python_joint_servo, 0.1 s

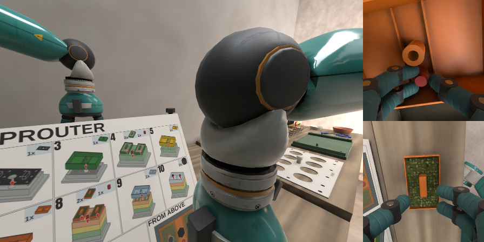R joints 86 39 -82 125 -105 84 71, 300 -39 86, 0 0 -100, -83 -56 1, 31, tips 0 -25 146, 12 23 147, -12 23 147. L joints 101 69 -93 94 -79 77 -20, 504 282 174, -2 3 -100, 45 -89 -4, 11, tips 0 15 145, 12 -13 146, -12 -13 146. Torso joints 468. Base. Camera 200 4 312, 98 5 -20, 5 -100 0
right.servo_j([1.495, 0.678, -1.427, 2.177, -1.833, 1.467, 1.231])
right.gripper.move(0.031)
right.move_thumb(0.000, -0.025, 0.146)
right.move_index(0.012, 0.023, 0.147)
right.move_middle(-0.012, 0.023, 0.147)
left.servo_j([1.763, 1.210, -1.628, 1.634, -1.377, 1.341, -0.349])
left.gripper.move(0.011)
left.move_thumb(0.000, 0.015, 0.145)
left.move_index(0.012, -0.013, 0.146)
left.move_middle(-0.012, -0.013, 0.146)
torso.move(0.468)
base.move(0.000, 0.000, 0.000)

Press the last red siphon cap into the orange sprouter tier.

right.move_index(0.012, 0.023, 0.146)
left.gripper.move(0.015)
left.move_thumb(0.000, 0.016, 0.145)
left.move_index(0.012, -0.016, 0.145)
left.move_middle(-0.012, -0.015, 0.145)
